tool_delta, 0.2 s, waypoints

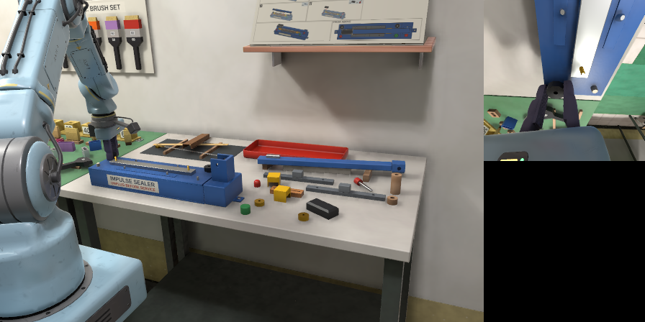R -386 387 1124, 0 100 1, -15 1 -99, 25. Base. Camera 454, -2 35 94, 100 5 0

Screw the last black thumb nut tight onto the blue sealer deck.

R493498500500500557490 B500500500
